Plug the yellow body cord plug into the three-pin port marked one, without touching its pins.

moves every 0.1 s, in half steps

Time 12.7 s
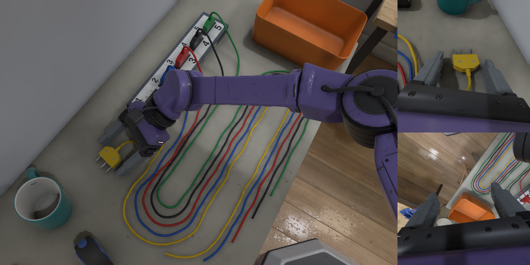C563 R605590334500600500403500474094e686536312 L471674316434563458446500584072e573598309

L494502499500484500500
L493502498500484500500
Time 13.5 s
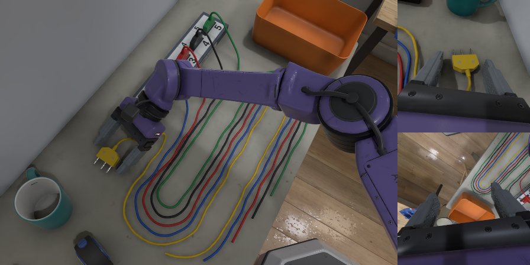C563 R605590334500600500403500474094e686536312 L469674316443563447432500573072e565600308

hold
L497500500500496500500
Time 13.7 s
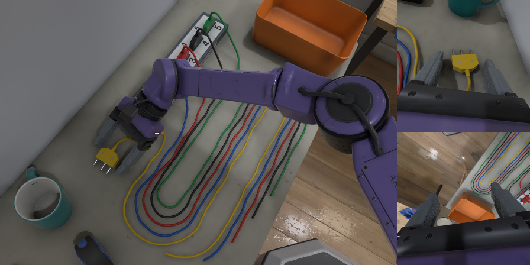C563 R605590334500600500403500474094e686536312 L469674316444563446431500572072e564600308

hold
hold
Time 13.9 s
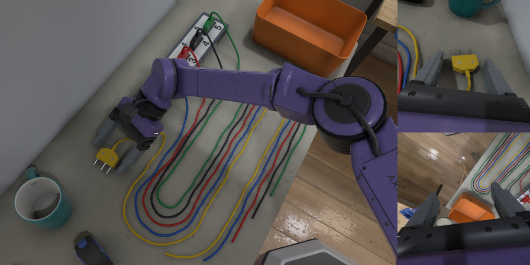C563 R605590334500600500403500474094e686536312 L469674316444563446430500572072e563600307

hold
L500502500500500500496
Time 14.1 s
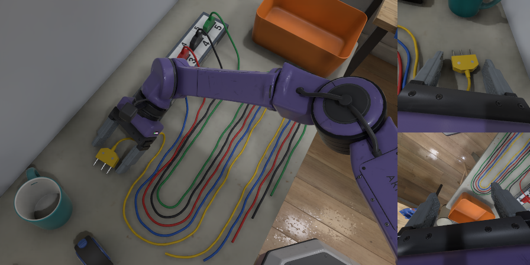C563 R605590334500600500403500474094e686536312 L469674316444563446430500572072e563600307

hold
L500502500500500500496
